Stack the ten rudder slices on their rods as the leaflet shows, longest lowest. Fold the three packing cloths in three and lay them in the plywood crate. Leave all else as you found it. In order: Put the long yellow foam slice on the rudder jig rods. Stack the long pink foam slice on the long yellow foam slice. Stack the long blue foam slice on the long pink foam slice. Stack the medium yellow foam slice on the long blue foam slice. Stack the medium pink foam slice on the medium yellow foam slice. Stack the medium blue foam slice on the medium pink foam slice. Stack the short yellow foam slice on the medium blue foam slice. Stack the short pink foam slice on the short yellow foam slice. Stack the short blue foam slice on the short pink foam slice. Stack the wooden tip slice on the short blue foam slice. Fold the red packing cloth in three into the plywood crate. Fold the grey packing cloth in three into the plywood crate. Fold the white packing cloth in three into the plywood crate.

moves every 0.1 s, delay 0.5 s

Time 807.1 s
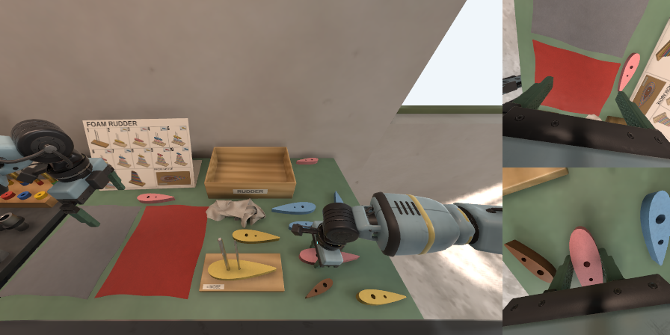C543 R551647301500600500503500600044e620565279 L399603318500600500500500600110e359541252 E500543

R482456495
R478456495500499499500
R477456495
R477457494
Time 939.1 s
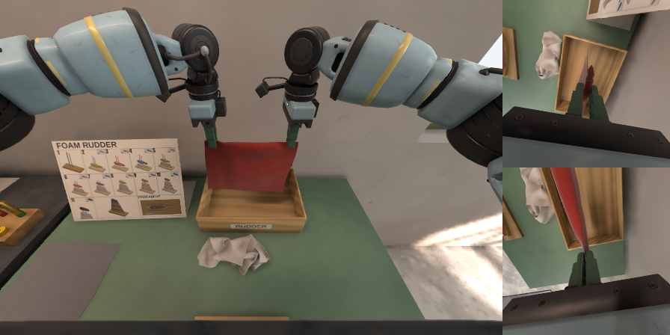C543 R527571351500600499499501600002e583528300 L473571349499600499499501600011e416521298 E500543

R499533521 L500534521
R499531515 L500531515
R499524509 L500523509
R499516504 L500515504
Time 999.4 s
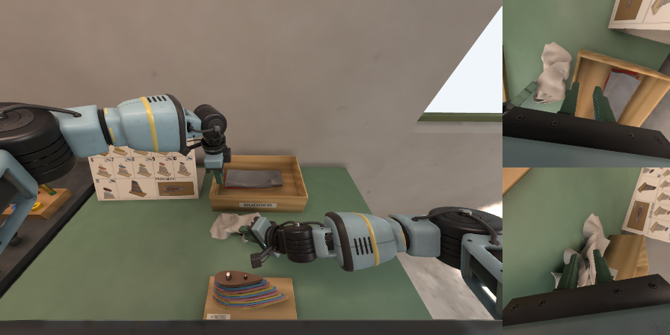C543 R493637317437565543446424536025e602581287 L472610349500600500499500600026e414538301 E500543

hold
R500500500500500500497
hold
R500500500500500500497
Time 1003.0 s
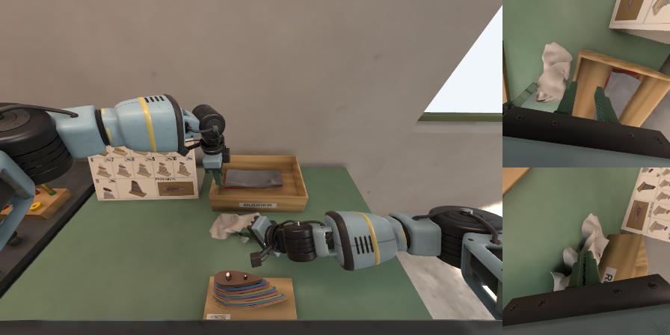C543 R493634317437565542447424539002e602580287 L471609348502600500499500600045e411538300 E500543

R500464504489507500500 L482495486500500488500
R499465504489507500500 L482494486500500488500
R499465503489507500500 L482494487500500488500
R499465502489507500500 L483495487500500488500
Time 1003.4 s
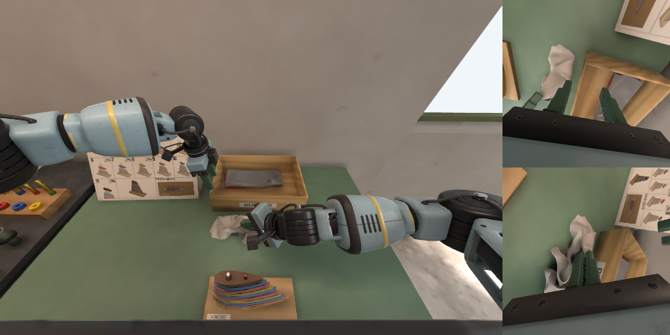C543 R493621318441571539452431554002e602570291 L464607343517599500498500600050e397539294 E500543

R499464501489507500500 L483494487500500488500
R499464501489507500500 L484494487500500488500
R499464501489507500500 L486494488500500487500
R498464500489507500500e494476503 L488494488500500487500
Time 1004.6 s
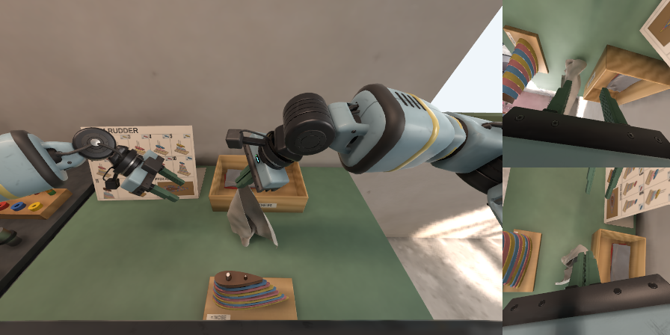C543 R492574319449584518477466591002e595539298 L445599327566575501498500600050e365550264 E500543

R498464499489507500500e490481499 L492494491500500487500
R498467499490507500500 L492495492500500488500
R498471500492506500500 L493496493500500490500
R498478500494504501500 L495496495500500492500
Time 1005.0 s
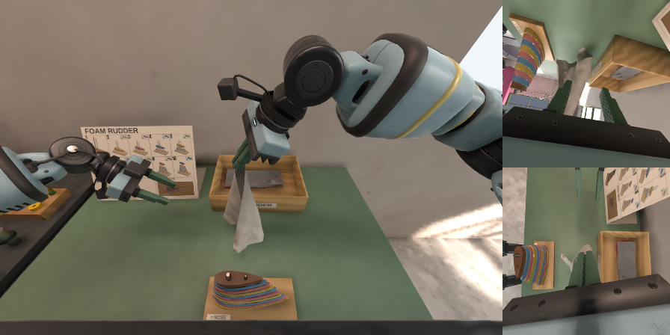C543 R491559319450586509486482597002e591531298 L442597323579561501499500600050e361553256 E500543

R499486500496502501500 L497498497500500495500
R500494500498501500500 L499499498500500498500
hold
L500500500
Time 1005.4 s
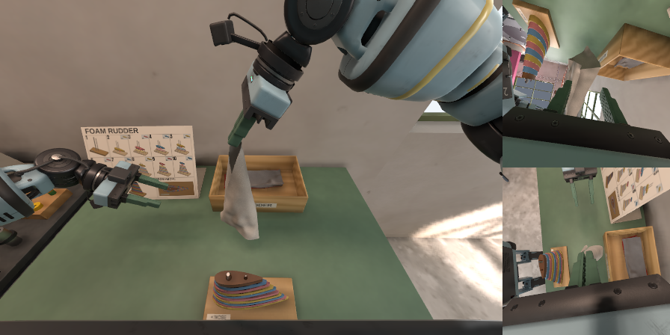C543 R490544319450587502496496600002e586524298 L439594319588547501498500600050e358554250 E500543

hold
hold
hold
hold
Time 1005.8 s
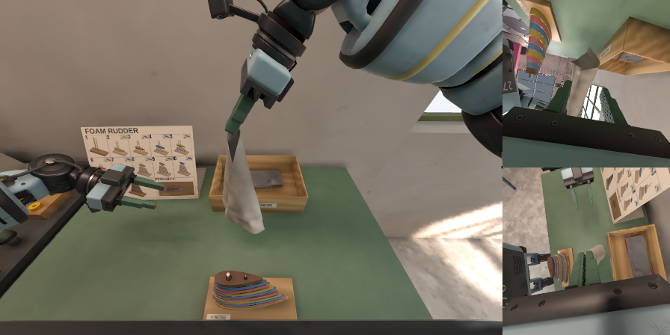C543 R490541319450587499498500600002e585523298 L438594318591542501498500600050e358555248 E500543

hold
hold
hold
hold
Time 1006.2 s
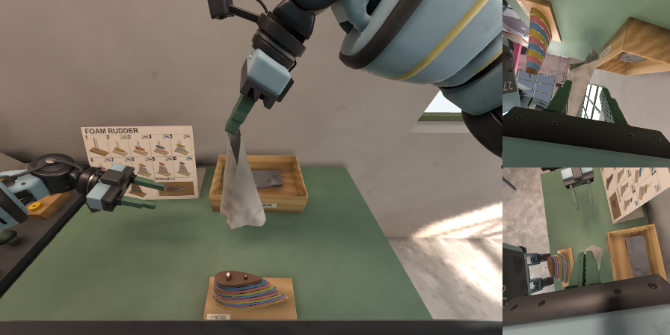C543 R490541319450587499498500600002e585523298 L438594318590543501498500600050e358555249 E500543

hold
hold
hold
hold
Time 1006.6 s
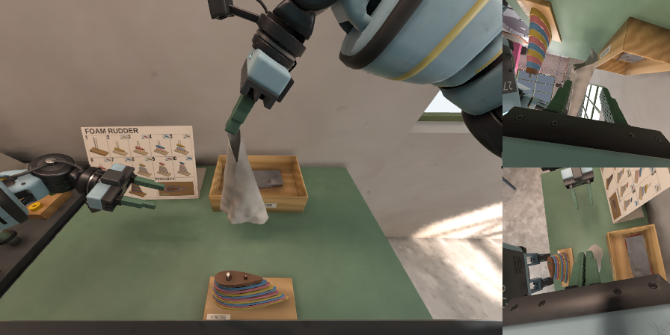C543 R490541319450587499498500600002e585523298 L438594318590543501498500600050e358555249 E500543

hold
hold
hold
hold
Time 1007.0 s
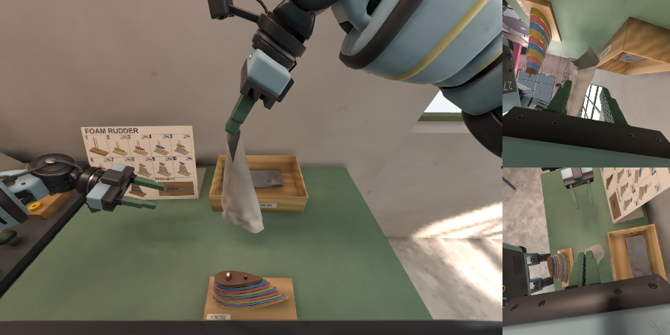C543 R490541319450587499498500600002e585523298 L438594318590543501498500600050e358555249 E500543

hold
hold
hold
hold
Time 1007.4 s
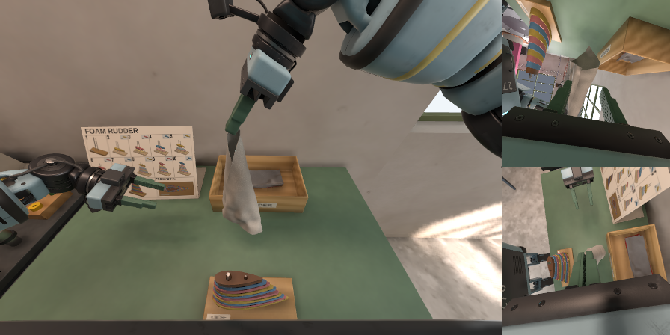C543 R490541319450587499498500600002e585523298 L438594318590543501498500600050e358555249 E500543

hold
hold
hold
hold
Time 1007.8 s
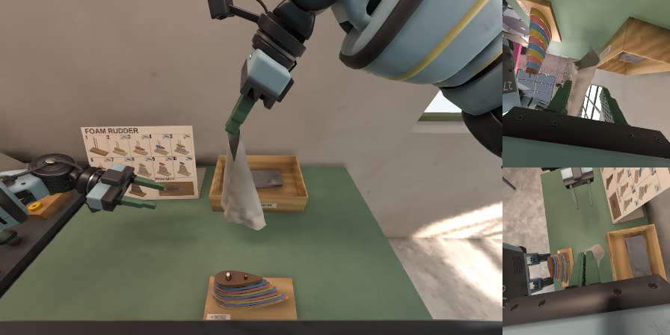C543 R490541319450587499498500600002e585523298 L438594318590543501498500600050e358555249 E500543

R500497500 L503501499500501497490
R500495500 L507501499500502494500
R500491500 L513501498499504491500
R500488500 L517501497499506488500e506508513
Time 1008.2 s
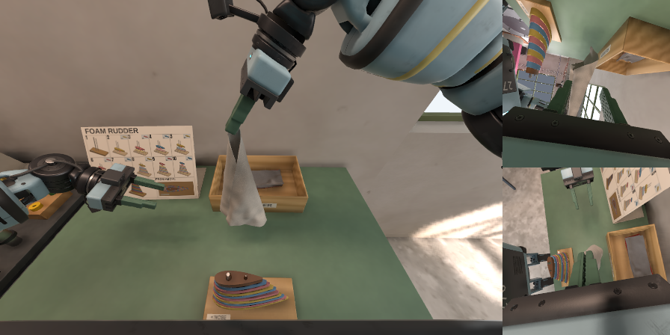C543 R490541319450587499498500600002e585523298 L438594318590543501498500600050e358555249 E500543

R500486501 L519502496499507486500
R500486500 L520502496498507485500
R500485500 L520502496498507484500
R500485500e495488497 L521502496498507484500
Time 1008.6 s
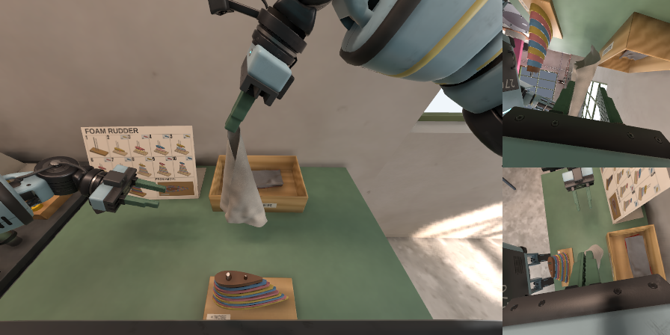C543 R490539319450587499498500600002e585522298 L441594318594535498502501600040e359557251 E500543

R500485500 L521502495498507484500
R500485500 L522500495498507484500
R500486501 L524500495498507485500
R500485500 L526498495497507485500
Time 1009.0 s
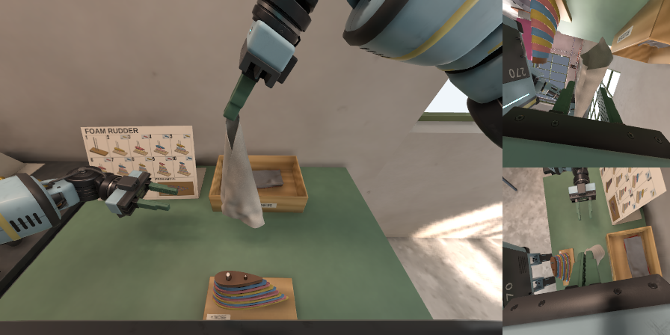C543 R490532319450587499498500600002e583519297 L449595316598514487512502599040e363563257 E500543

R500485500 L527496494496506484500e520520517
R500486500 L529495493495506485500
R500487500 L527495494496506486500
R500487500 L524495495497505488500
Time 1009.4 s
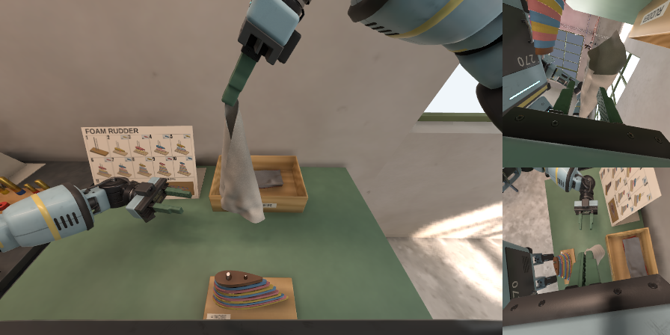C543 R490526319450587499498500600002e581515296 L459595314597490477523501597040e370573265 E500543

R500491500 L518497496497504491500
R499494500 L511498497498502494500
L505499499499501497500
hold
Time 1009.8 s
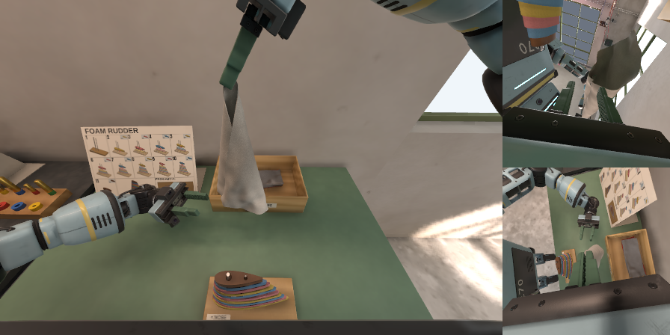C543 R490520319450587499498500600002e579512295 L471593311589467470532500595040e379581271 E500543

hold
hold
hold
hold
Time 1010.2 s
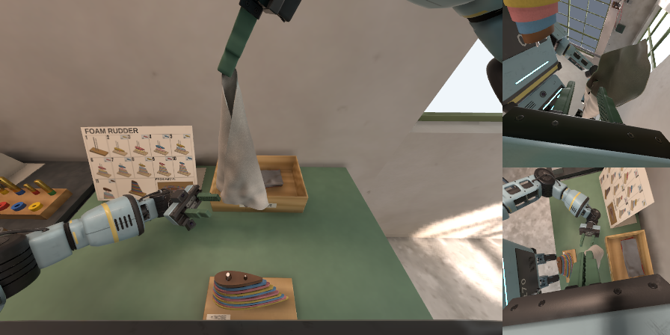C543 R490517319450587499498500600002e578510295 L476592310585458467536500593040e384586273 E500543

hold
hold
hold
hold
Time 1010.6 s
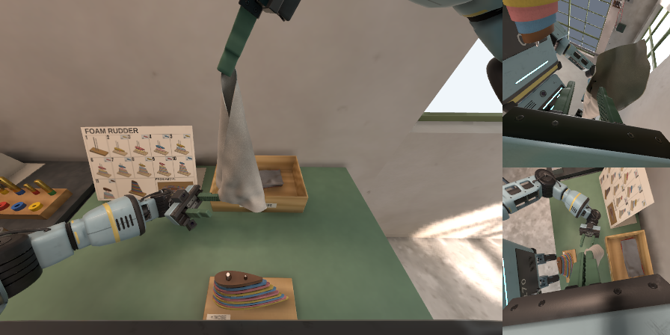C543 R490517319450587499498500600002e578510295 L476592310585458467536500593040e384586273 E500543

hold
L502498500
L505496499
L510494499
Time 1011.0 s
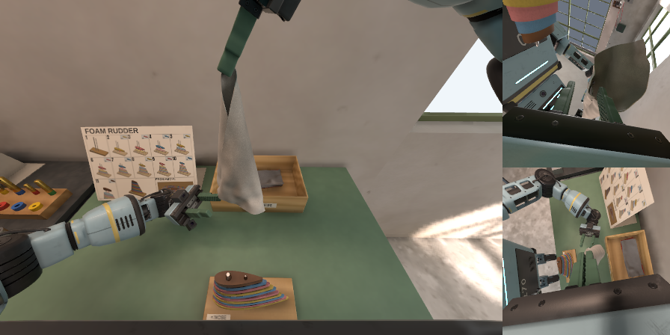C543 R490517319450587499498500600002e578510295 L476592310585458467536500593040e384586273 E500543

L513492499
L514490499
L514490498
L512489498
L509489499e501495504
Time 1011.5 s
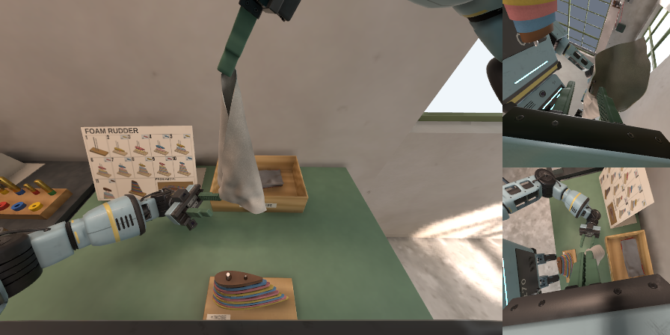C543 R490517319450587499498500600002e578510295 L477591310585458467536500593040e384586274 E500543

L505491499e500494503
L503494499
hold
L500499500
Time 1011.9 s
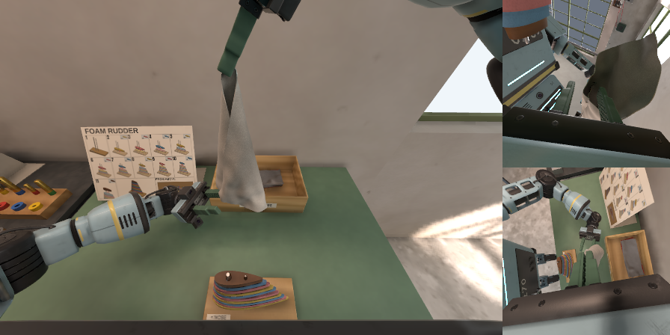C543 R490517319450587499498500600002e578510295 L483587309585458467536500593040e386586275 E500543

hold
hold
hold
hold
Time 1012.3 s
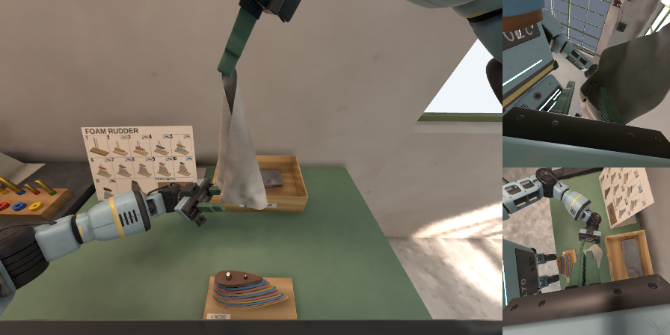C543 R490517319450587499498500600002e578511295 L486583309585458467536500593040e386584276 E500543

hold
hold
hold
hold
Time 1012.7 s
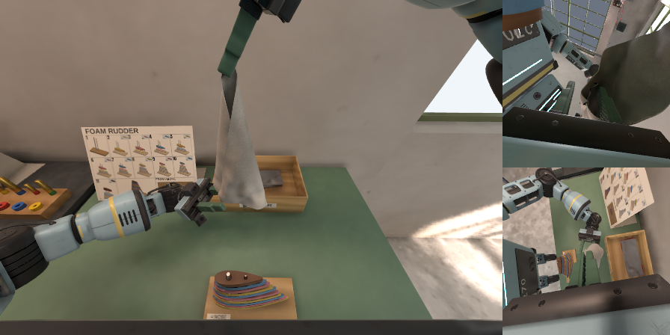C543 R490517319450587499498500600002e578511295 L486583309585458467536500593040e386584276 E500543

hold
hold
hold
hold
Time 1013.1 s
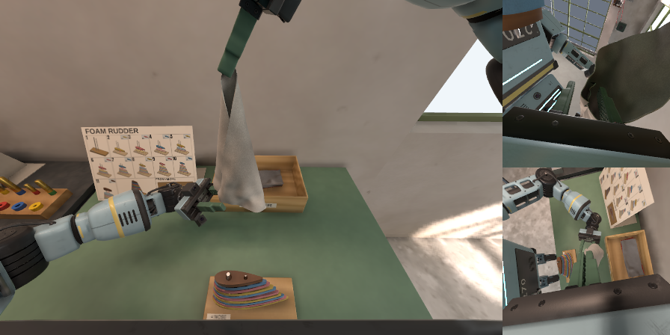C543 R490517319450587499498500600002e578511295 L486583309585458467536500593040e386584276 E500543

L499499500500500500497
L499498500
L499498501500500500497
L499498501
L500498500500500500497
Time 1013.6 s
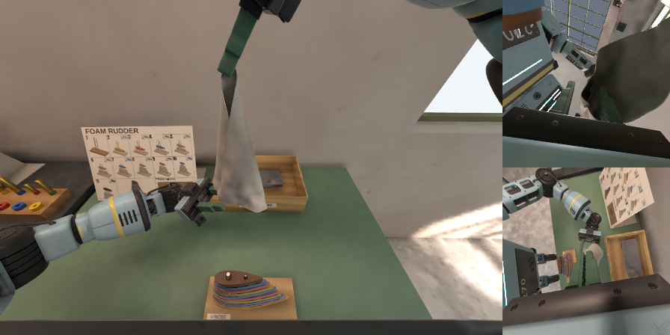C543 R490517319450587499498500600002e578511295 L486583309585458467536500593040e386584276 E500543

L500499500
L500500500500500500497
hold
L500500500500500500497
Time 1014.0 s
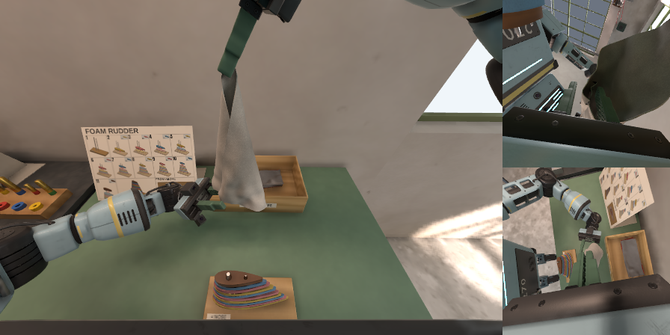C543 R490517319450587499498500600002e578511295 L485583309585458467536500593034e385584276 E500543

hold
L500500500500500500497
hold
L500500500500500500497
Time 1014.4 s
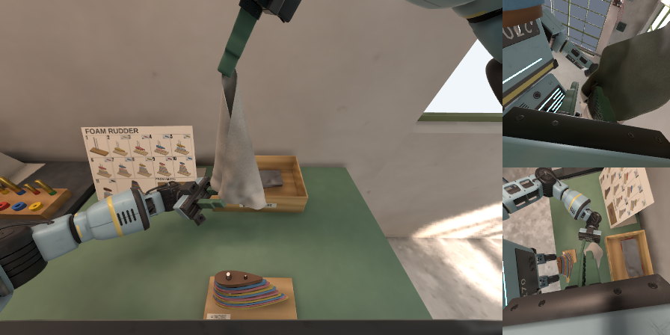C543 R490517319450587499498500600002e578511295 L485582309585458467536500593028e385584276 E500543

hold
L500500500500500500497
hold
L500500500500500500497
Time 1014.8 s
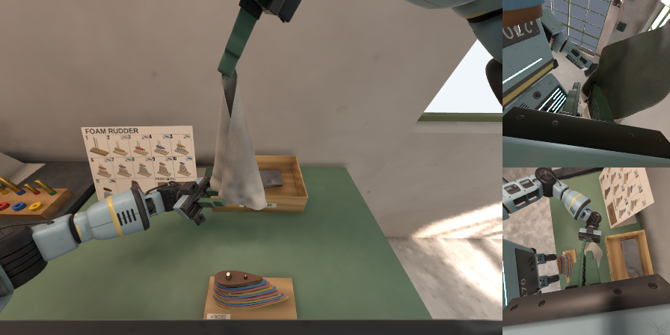C543 R490517319450587499498500600002e578511295 L485582309585458467536500593022e385584276 E500543

hold
L500500500500500500497
hold
L500500500500500500497
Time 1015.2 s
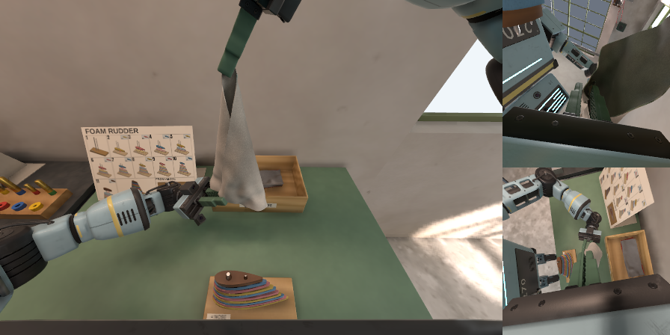C543 R490517319450587499498500600002e578511295 L485582309585458467536500593016e385584276 E500543

hold
L500500500500500500497
hold
hold
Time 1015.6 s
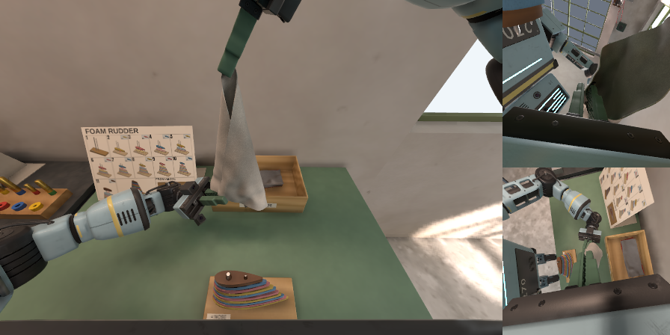C543 R490517319450587499498500600002e578511295 L485582309585458467536500593009e385584276 E500543

L500500500500500500508
hold
hold
hold
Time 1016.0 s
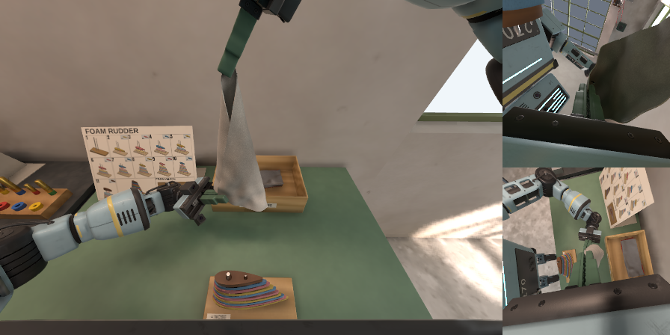C543 R490517319450587499498500600002e578511295 L485582309585458467536500593002e385584276 E500543

R501501500499503499500 L499500500500500502500
R503503500497506499500 L498499501501499504500
R505504501495509499500 L496499501501499506500
R507506502494513498500 L495498502501499509500
R508507502493515497500e507496496 L494498502502499511500
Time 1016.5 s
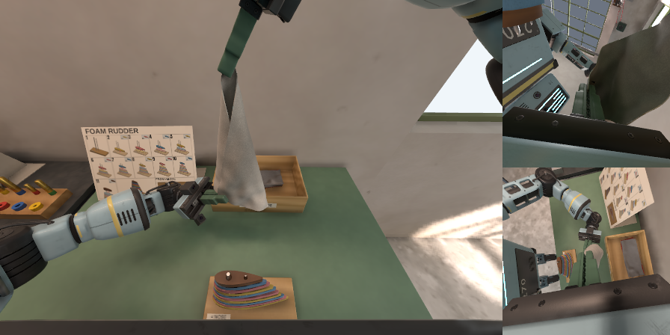C543 R490517319450587499498500600002e578511295 L485582309585458467536500593003e385584276 E500543

R508507502493516497500e507496496 L494497502502499511500
R508507502493516497500e506498497 L493498502502498511500
R508508502493516497500e506498497 L493498503502498511500
R508508502492516497500e505497497 L493498503502499512500
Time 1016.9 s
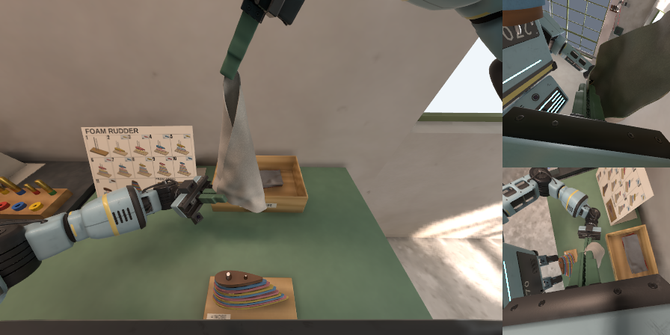C543 R491519319451587500509505599002e579511294 L484582310588464468535502594003e382580276 E500543

R508507501492516497500 L493497503502499512500
R508508501492516497500 L493498502502499511500
R508509502492516497500 L493499502502499511500
R508507502493516497500 L494497503502499511500
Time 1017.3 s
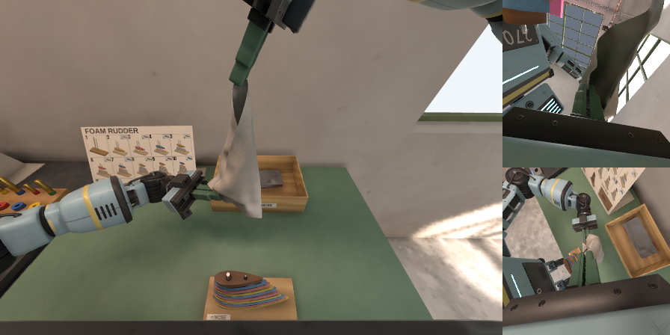C543 R495521320455589502532514594002e582509293 L481581310593480469532504595003e377572274 E500543

R509508502493517497500 L494497503502498512500
R509508501493517497500 L495497502502498512500
R509507501494516497500 L494496503502499511500
R509507502494516497500e506496495 L495496503502499511500
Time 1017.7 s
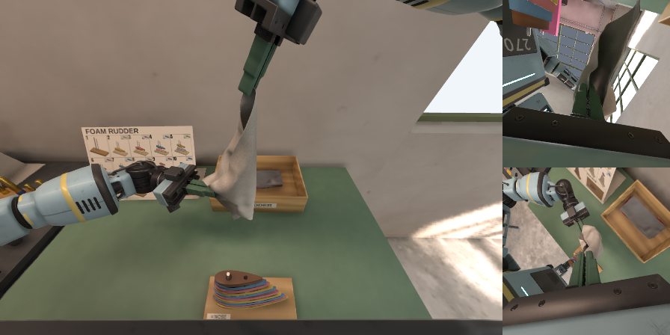C543 R498526321459591501554523581002e584509292 L478580312595497470530507595003e374565274 E500543

R509508503494517497500 L495496503502498511500e497480500
R510507502494517497500 L495496503502498511500
R510507501494517498500 L495495504502499512500
R510508502495517498500 L496496504502499512500
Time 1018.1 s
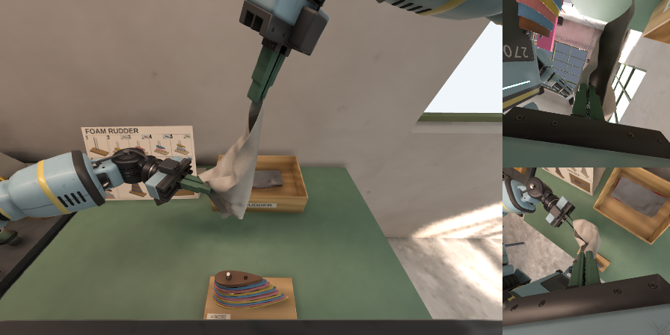C543 R502529322464593501573528562002e586508291 L476579313595515473526509596003e371558273 E500543

R510508503495517497500 L497496504502499511500
R510507503495517497500 L497495504502498511500
R510508502495517497500 L496495504502498512500
R511508502496517497500 L497494504502499512500
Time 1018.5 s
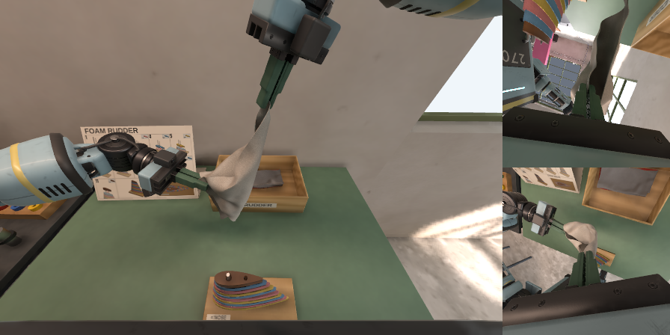C543 R506531322468595501587529539002e589506289 L473577314592531475523510597003e371549272 E500543

R511508502496517497500e504494495 L498495504502499511500
R510507503495517497500 L498495504502499511500
R510507503495518497500 L497494504502498511500
R511508503496518497500 L497495505502498512500
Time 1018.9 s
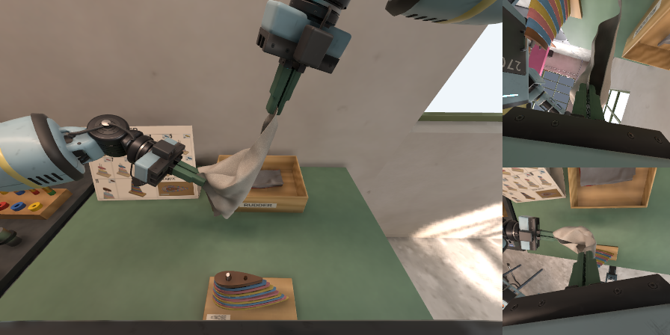C543 R510535323472596502595528513002e591506288 L472575316586547479519511598003e371542273 E500543

R511507502496517497500 L498494505502499512500
R511507502496517497500 L498494504502499511500
R510507502497517497500 L498494504502498511500
R510506502497517497500 L498493505502498511500
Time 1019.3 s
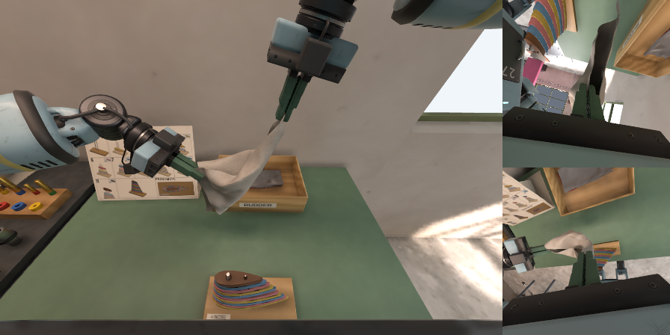C543 R515539325477597502596523487002e592505287 L471573318577561481515510598003e373535275 E500543

R511506502497518498500 L499493504502499512500e512480505
R511506503497518498500e504496495 L499494504502499512500e513479504
R511506503498518497500 L499493504502499511500e513481504
R510505502498518497500 L499493505502498511500e513483504
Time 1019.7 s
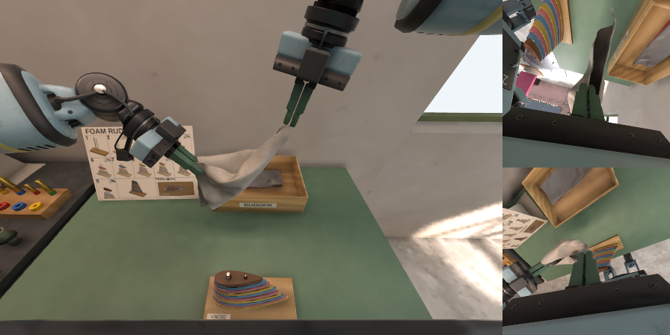C543 R519542326481598501590518460002e594505286 L469571320566574485511510599003e377528276 E500543

R510505502498517497500 L499493505502498511500e516482505
R511506503498517497500 L500494504502499512500
R511506503499518497500 L501492504502499512500
R510504502499518497500 L501491505503498511500
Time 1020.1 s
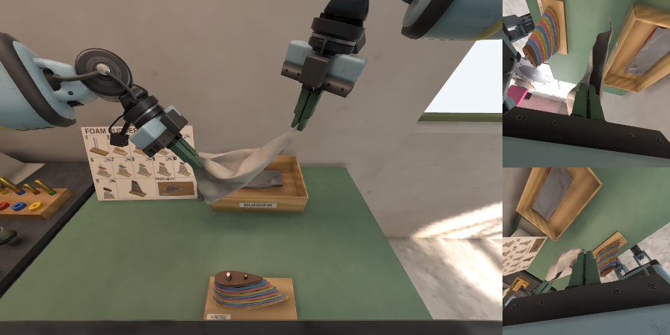C543 R524544327485599501577512437002e595503284 L469568322552585489508508599003e382520278 E500543

R510505502499518497500 L500493505502498511500
R510505502499518497500 L499493504502499511500
R511506502498518498500 L500492505502499512500
R511505502498517498500e501496496 L501492505502498512500
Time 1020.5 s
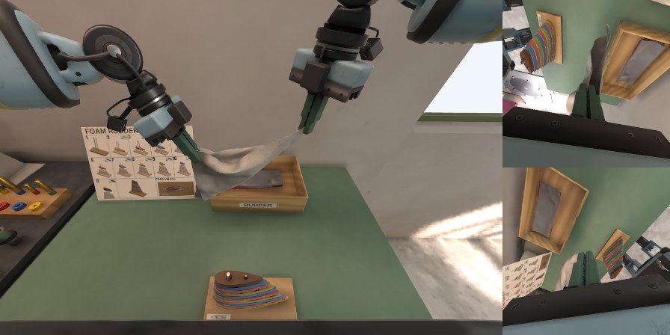C543 R529547327490599502558507419002e597502282 L469565324537592492505507600003e389512280 E500543

R511505503499517497500 L501492504502498511500
R510504502499516497500 L500493504502499510500
R508504501499515497500 L499493503502499509500
R507503502499511498500 L499495503501499507500
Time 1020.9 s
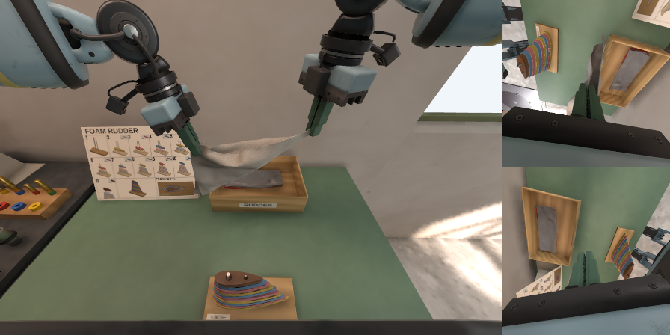C543 R533549328495600502535504406002e598501282 L468562326522598496502504600003e396506282 E500543

R505502501499507499500 L499497502501499505500
hold
R501500500
L499500500
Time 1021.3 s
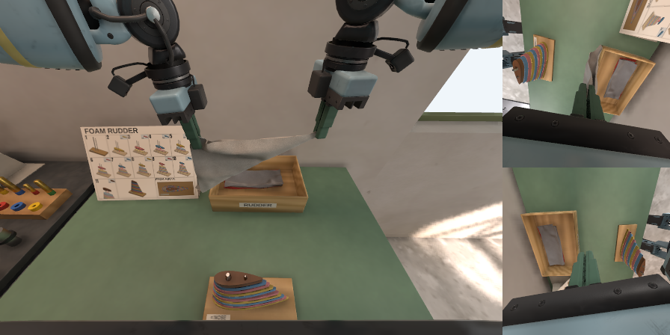C543 R537551329498600501511501401002e598500280 L469558328506600499499501600003e404501283 E500543

hold
hold
hold
hold
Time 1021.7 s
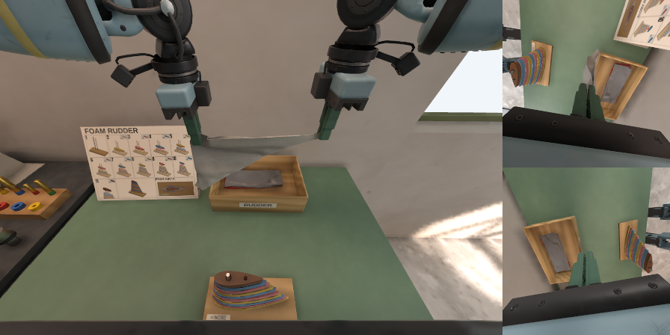C543 R539552329499600500502500400002e598500280 L469557329501600500498500600003e406500283 E500543

R501500500500500499504
R502500500
R503500500
R505500500
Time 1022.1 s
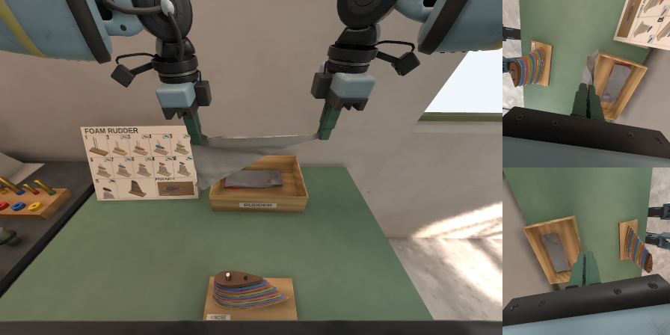C543 R539552329500600500501500400002e598500280 L469557329501600500498500600003e406500283 E500543

R506500500
R505500500
R504500500
hold
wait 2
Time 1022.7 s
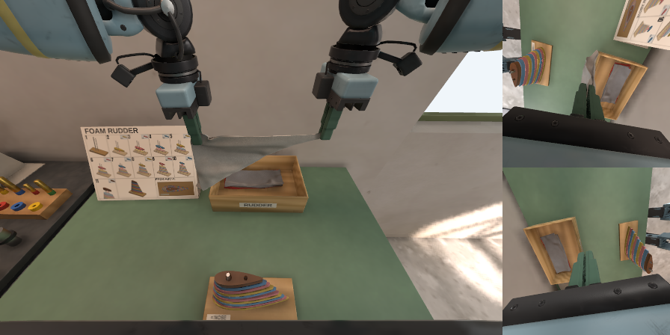C543 R540552329500600500501500400002e599500280 L469557329501600500498500600003e406500283 E500543

L498501500500500503500
L497501500500500505500
L496500500500500507500e510493499
L496500500500500509500
L496500499499500510500
L496500500499500511500
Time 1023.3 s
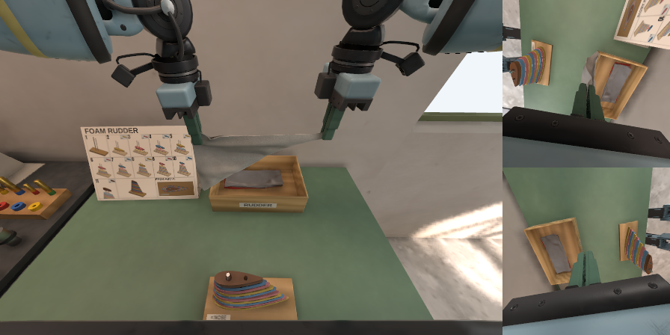C543 R540552329499600500501500400002e599500280 L469557329501600500498500600002e407500283 E500543

L496500500500500510500
L496500500500500509500
L497500500500500507500
L497500500500500505500
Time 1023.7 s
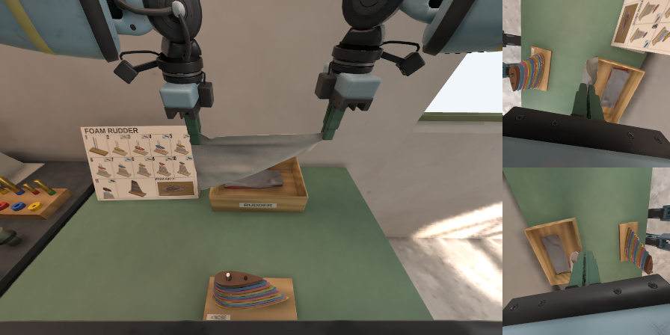C543 R541552329500600500501500400002e599500280 L468557329490600500498499600002e412497283 E500543

hold
hold
hold
hold
